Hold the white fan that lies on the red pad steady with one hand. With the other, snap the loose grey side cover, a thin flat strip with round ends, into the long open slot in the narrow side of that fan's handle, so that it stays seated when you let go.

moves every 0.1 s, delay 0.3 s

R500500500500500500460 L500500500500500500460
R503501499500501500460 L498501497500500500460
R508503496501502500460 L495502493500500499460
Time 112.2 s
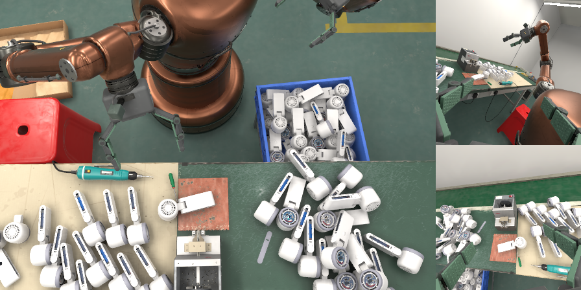C573 R459731314522573436405502470138e374731373 L551756419424507435435479573138e604832494

R517508492502505500460 L489505484501501498460
R526513486503508500460 L484508475502501497464
R533516483503509500460 L480511469502501496500
R535517481503510501460 L479511467502500496500
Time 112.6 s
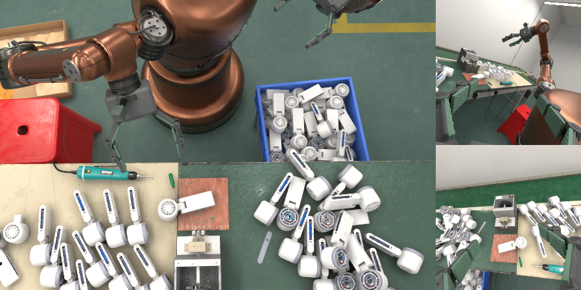C573 R461732313521574436404502472120e375730372 L550757417424507435435479573119e604832494

R534517482503510500460e560531427 L478511467502500495500
R532516483503510500460e556529439 L479510469502500496500
R529514485502509500460e545513462 L482509472501500496500
R526510488501508500460e531499480 L484508476501500497500
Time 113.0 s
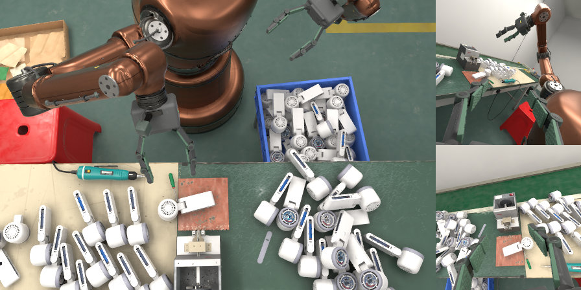C573 R472737307513576437402503483083e387732356 L543760406424513437435480574088e605830487

R525509490501507500467e526494487 L485507478501500497500
R527512487502507500500e527493488 L483509474502501497500
R536517482503510501500e538493484 L477512466502501496500
R543521478503512501500e547492483 L472514457503501494500
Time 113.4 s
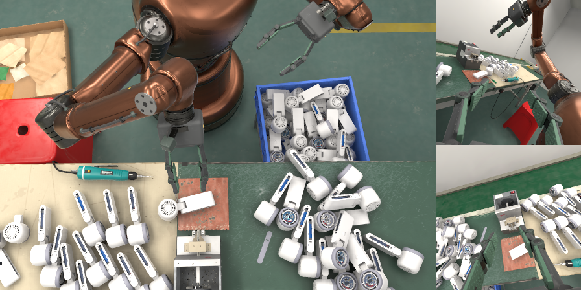C573 R482742302506578438400503494047e404738339 L536764396424517437435482574088e604827479

R544521478503513500500e549494484 L468516451503500494500
R538518481503511500500e542496488 L468517449503500493500
R528513486502508499500e531495493 L467517450503501493500
R519508492501505499500e518493498 L467517450503501493500
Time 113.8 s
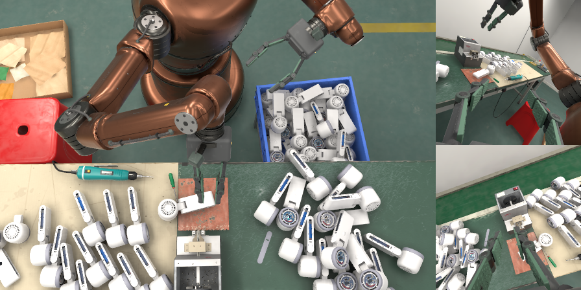C573 R495749295497581441400502507028e418736334 L528768383424523439435483574088e603824469

R509504496 L466517450503501494500
L466517449502500494500
L467516449502500493500e476483461
L467516449502500493500
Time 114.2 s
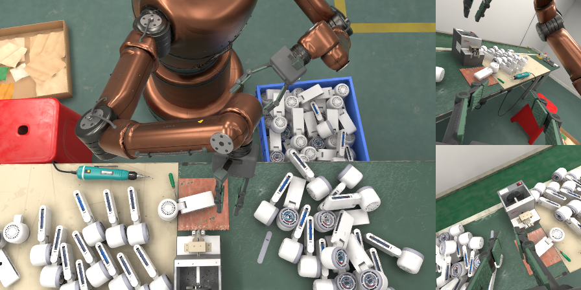C573 R505753290492583444402502517028e430734330 L516774365425532442435485575088e598818455

L467516450503500493500
L467517450503500494500
L468517450503500494500
L468517449502501493500
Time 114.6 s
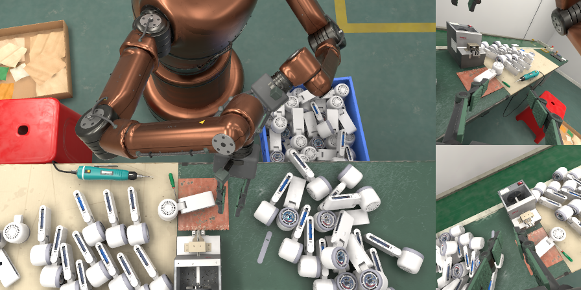C573 R505753290492583444402502517028e431733331 L504780347427540444435488575088e589812440

L467517449502501493500
L466518451503500493500
L466521454503500493500e455475471
L467524459503500492500
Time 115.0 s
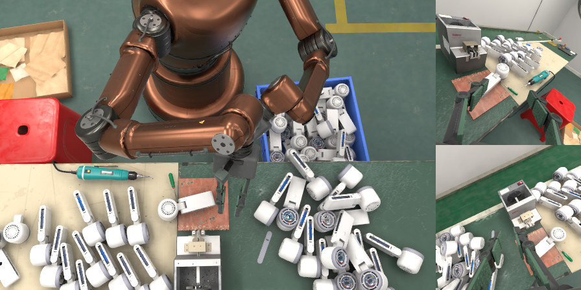C573 R505753290492583444402502517028e431733331 L493787329430548447436490576088e579804428

L469525466502500493500
L473522474502500494500
L480517483501500495500
L487511489501500496500
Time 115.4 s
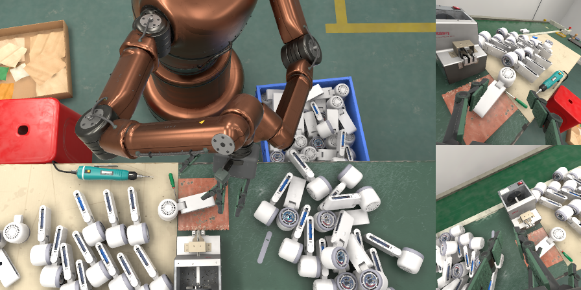C573 R505754290492583444402502517028e431733331 L481795313433556451437492577088e563794417

L494506495
hold
L500500500
hold
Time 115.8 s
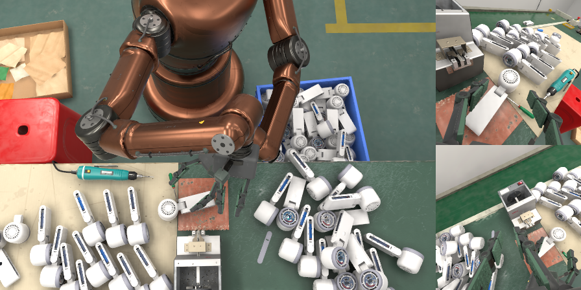C573 R505753290492583444402502517028e431733331 L474801306436561453437494577088e552788412

hold
hold
hold
L500499501
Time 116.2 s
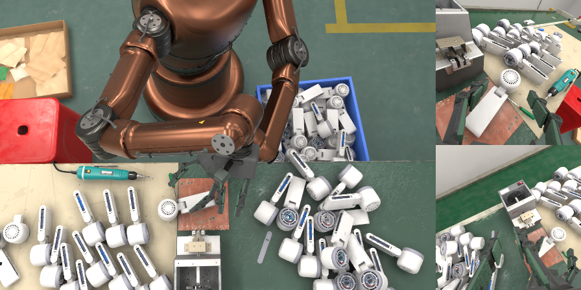C573 R505753290492583444401502517028e431733331 L474801306437561453436494577088e551788412

R500499501 L500498501
hold
hold
hold
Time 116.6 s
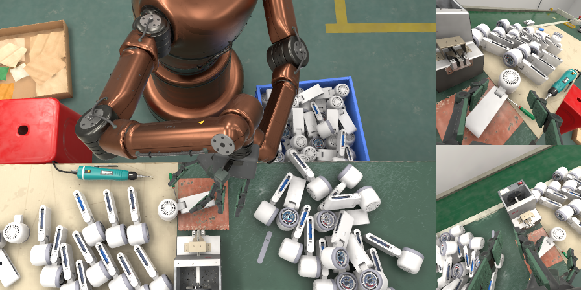C573 R505753290492583444402502517028e431733331 L473801306437561453436494577088e551788412

L497502499
L494505496
L488511492500499500500
L483515489
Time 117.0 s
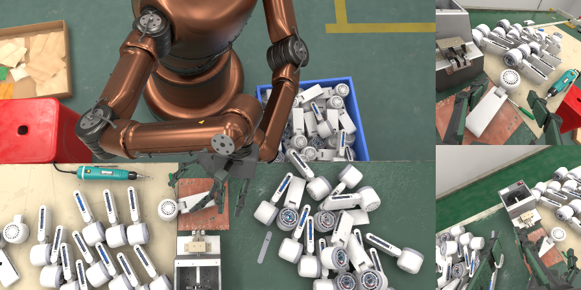C573 R505753290492583444402502517028e431733331 L474801306437561452436494577088e551788412

L479519487
L477520486
L480518487
L483515489
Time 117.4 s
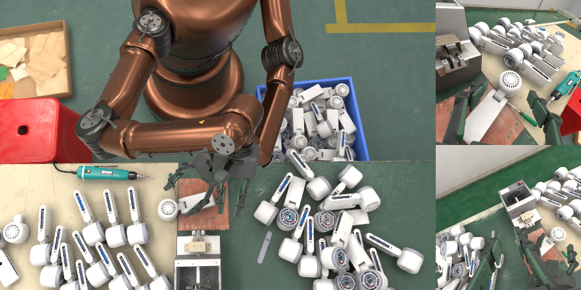C573 R505753290492583444401502517028e431733331 L469805303437561452436494577088e547787411

L489509492499499500500
L494505495
L498502498
R501499501
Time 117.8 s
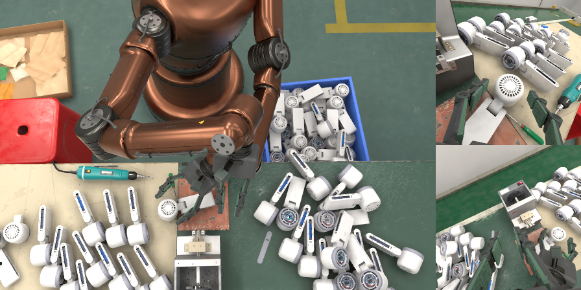C573 R505753290492583444402502517028e431733331 L462811298437561453436494577088e536785410

hold
L499499501500500500460
L500499501500500500460
L500499501500500500460
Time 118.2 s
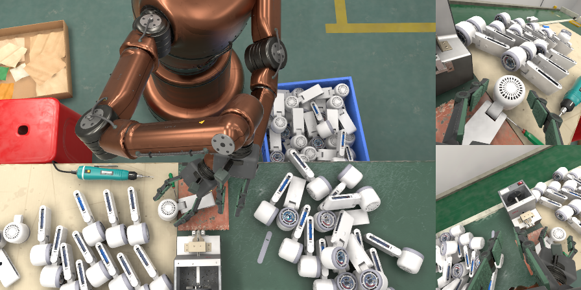C573 R505753290492583444401502517028e431733331 L461813297437561452436494576088e534785410

L500499501500500500460
L500499500500500500460
L500499500500500500460
L500499500500500500460
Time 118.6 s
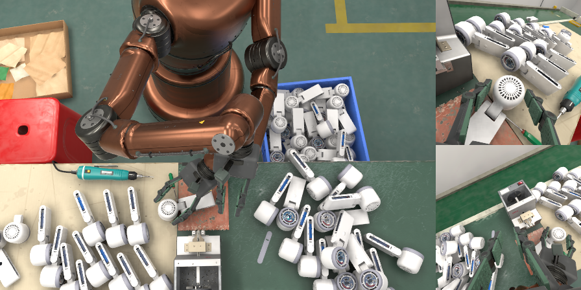C573 R505753290492583444402502517028e431733331 L461812297437561452436494576071e534785410

L500499501500500500490
L500499501500500500490
L500499501500500500490
hold
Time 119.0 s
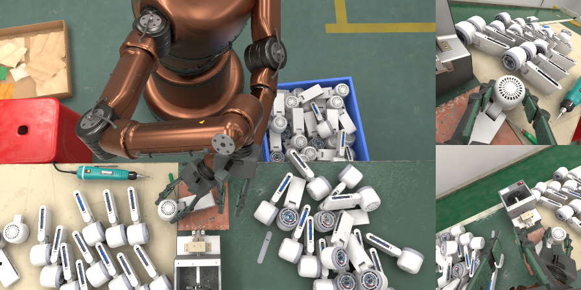C573 R505753290492583444401502517028e431733331 L461813297437561452435494576059e534784410

hold
hold
hold
L500495501499500500500
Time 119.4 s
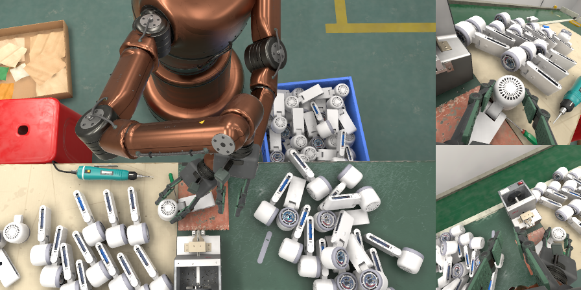C573 R505753290492583444401502517028e431733331 L461813297437561452435494576059e534784410

L500491501498500500500
L502484502496501500500
L505479503494502500500
L509475507490504501500
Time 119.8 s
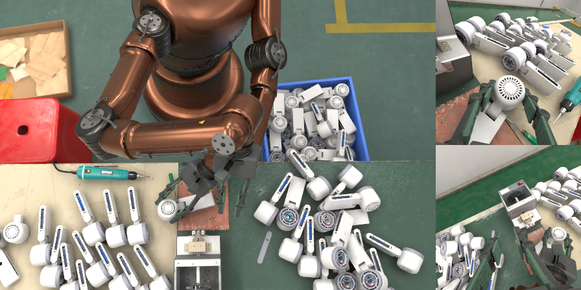C573 R505753290492583444401502517028e431733331 L461812297437561451435494576059e534785410

R500499501 L514475511487505501500
L519478515484506501500
L523482519482507501500e538539517
L525485521480507501500
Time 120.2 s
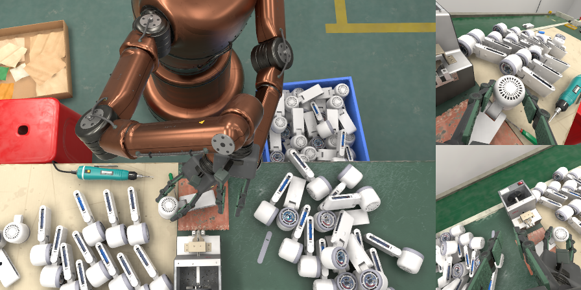C573 R505753290492583444401502517028e431733331 L463805299436556448437501578059e539786410

L527486522479507502500
L527485522479507501500
L527485522479508501500
L527485522479508501500
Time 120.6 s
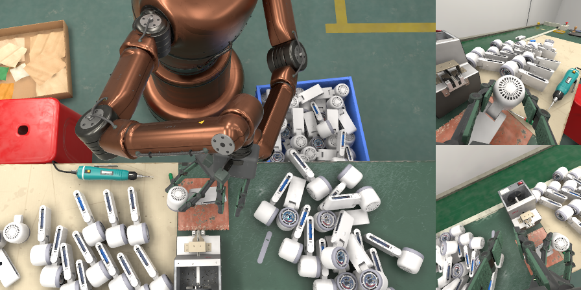C573 R505753290492583444401502517028e431733331 L471799305432543441443519580059e553798415

R501500500e502496501 L527485521478508501500
R506504497500501501500e505492502 L527486521478508501500
R513509494501503500500e512491501 L527485521478507501500
R523516489501505500500e521493499 L527485522479507502500
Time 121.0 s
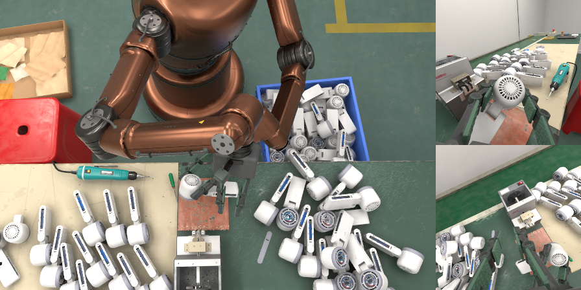C573 R505753290492583444401502517028e431733331 L481794313426527438450539577059e562812424

R531523485502506500500e532500495 L527485522479507502500
R538529481502508500500e544504493 L526486522479507501500
R543534479502508500500e548509493 L527486522478507501500
R541539479502508500500 L526486522478507501500
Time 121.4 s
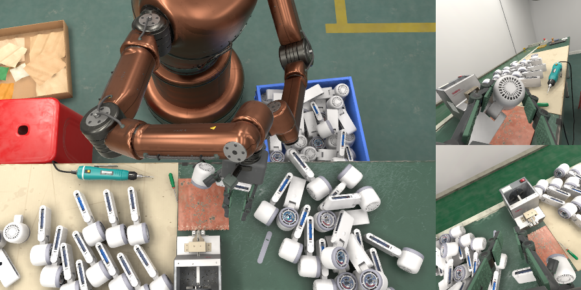C573 R511757287490583446402502521028e434731331 L490788320421510440455558568059e565823432

R537544481501507500500 L526486522479508501500
R529550485501505500500 L526485521479508501500
R522555489500504499500 L526485522479508501500
R515558491500502499500 L526485522478507501500
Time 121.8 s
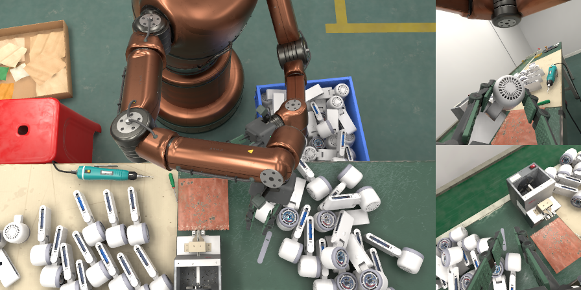C573 R525770280484585450405500531028e451733329 L500784328416494446460574554059e564831438

R510557491500502499500 L525486522479507501500
R507551492 L523486520481506501500
R503545491 L520488517484506501500
R500536492 L514491513487505501500
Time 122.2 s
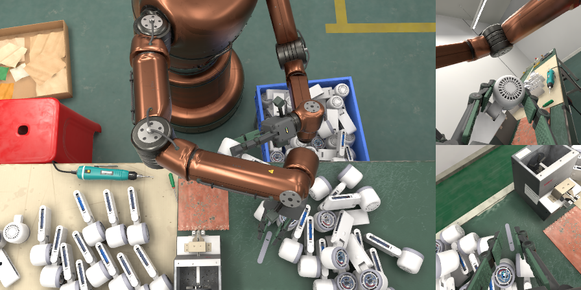C573 R532787276481585452407500536028e460741327 L508780335412482456463584539059e563834440

R498528492500500500500 L509494509491504500500
R498519494 L505496505
R498512496
R499506498
